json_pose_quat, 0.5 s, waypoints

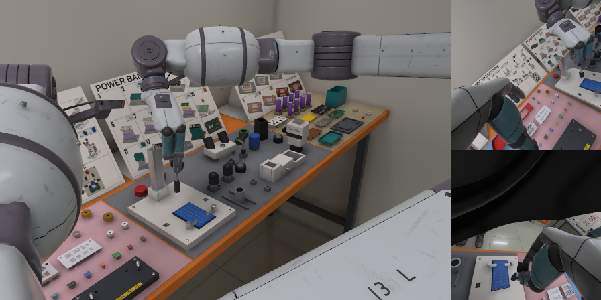R 742 143 162, -6 5 -100, -84 53 7, 6, tips 22 39 153, 24 75 155, 9 56 79. L 726 419 224, 0 0 -100, -94 34 0, 119, tips 22 14 152, 30 -130 154, 6 -130 154. Base. Camera 129 645 608, 59 -66 -47, -75 -66 -2
{"right": {"position": [0.742, 0.143, 0.162], "rotation": [0.013, 0.481, -0.876, -0.034], "gripper": 0.006, "thumb": [0.022, 0.039, 0.153], "index": [0.024, 0.075, 0.155], "middle": [0.009, 0.056, 0.079]}, "left": {"position": [0.726, 0.419, 0.224], "rotation": [0.001, 0.576, -0.817, -0.002], "gripper": 0.119, "thumb": [0.022, 0.014, 0.152], "index": [0.030, -0.130, 0.154], "middle": [0.006, -0.130, 0.154]}, "base": [0.000, 0.000, 0.000]}

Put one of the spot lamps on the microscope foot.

{"right": {"position": [0.727, 0.198, 0.136], "rotation": [0.022, 0.685, -0.728, -0.020], "gripper": 0.000, "thumb": [0.023, 0.051, 0.150], "index": [0.026, 0.064, 0.151], "middle": [0.009, 0.056, 0.078]}, "left": {"position": [0.725, 0.419, 0.224], "rotation": [0.001, 0.576, -0.817, -0.001]}}
